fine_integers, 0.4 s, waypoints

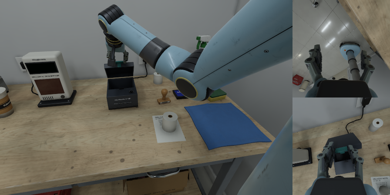R 606 -536 196, 43 -46 -78, -81 -58 -10, 40. L 613 241 227, 0 0 -100, 0 -100 0, 104. Camera 122 -72 428, 48 -68 -55, -81 -58 0
60606,-53603,19557,24478,-13072,9335,4039,61331,24142,22719,31412,-1,-31,10400

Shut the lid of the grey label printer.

57236,-50371,13592,23327,-12490,11462,3659,61401,24082,22698,31424,-6,-11,10400
